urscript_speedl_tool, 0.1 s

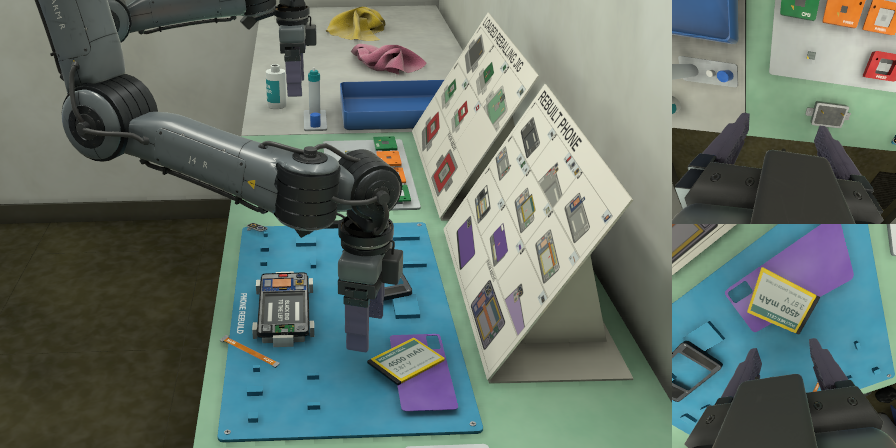R 33 654 953, 0 100 0, -28 0 -96, 70. L -87 560 1683, 2 100 -2, -1 -2 -100, 94. Base. Camera 706, 0 47 88, 100 1 0

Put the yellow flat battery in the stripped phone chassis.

speedl(in_tool([0.080, 0.024, 0.001, 0.00, 0.00, -1.02]), a=5) # right
rq_move(66) # right
speedl(in_tool([0.000, 0.000, 0.000, 0.00, 0.00, 0.00]), a=5) # left
rq_move(0) # left
set_base([0.000, 0.000, 0.00])
